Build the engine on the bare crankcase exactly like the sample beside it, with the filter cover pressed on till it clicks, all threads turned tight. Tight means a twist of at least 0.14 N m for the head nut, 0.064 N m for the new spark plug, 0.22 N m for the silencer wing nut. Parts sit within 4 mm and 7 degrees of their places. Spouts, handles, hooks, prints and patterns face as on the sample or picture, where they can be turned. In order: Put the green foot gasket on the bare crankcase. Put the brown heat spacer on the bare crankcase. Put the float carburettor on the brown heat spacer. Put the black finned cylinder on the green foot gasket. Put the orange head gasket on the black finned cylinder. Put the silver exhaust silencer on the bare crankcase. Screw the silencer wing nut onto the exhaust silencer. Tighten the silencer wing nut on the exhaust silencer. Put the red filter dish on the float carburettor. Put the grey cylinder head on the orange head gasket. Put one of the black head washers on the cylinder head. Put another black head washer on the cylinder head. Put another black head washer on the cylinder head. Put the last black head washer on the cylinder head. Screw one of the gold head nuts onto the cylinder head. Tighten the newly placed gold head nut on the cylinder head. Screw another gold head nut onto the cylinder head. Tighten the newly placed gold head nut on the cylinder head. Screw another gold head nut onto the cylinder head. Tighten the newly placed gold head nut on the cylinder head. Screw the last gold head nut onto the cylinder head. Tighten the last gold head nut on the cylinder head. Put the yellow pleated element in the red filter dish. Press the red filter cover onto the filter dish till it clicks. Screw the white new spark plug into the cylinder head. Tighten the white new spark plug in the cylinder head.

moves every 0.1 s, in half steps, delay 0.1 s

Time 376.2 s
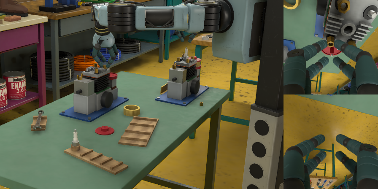C519 R556609788507596529402500522019t519482631i519517631m481517631r481483631e629552769 L466617691507596528403500525009t519512631i519487631m481492629r481509629e486558603

L517498493500626500500t500491497m500506498e490500547
L517498490500640500500i500512495r500495498e492500556
L514498485500646500500e492498563
L513498483500646500500
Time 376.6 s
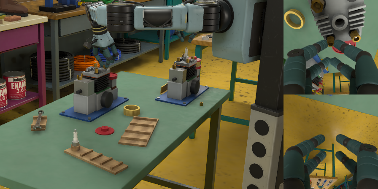C519 R556609788507595529402500522019t519482631i519517631m481517631r481483631e629553769 L469617690524596516442500581008t519512631i519488630m481494628r481507628e485558611

L509498481500646500500
L505498479500646500500
L500498480500646500500
L496498481500646500500
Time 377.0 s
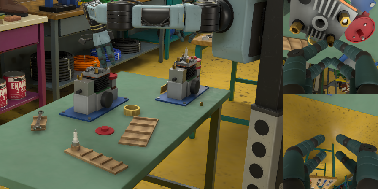C519 R556609788507596529402500522019t519482631i519517631m481517631r481483631e629552769 L470617687529596496512500599008t519512631i519488630m481494628r481507628e485558618

L493498483500646500500
L489498486500646500500e501490529
L487498490498646501500e503484520
L484498492498646501500
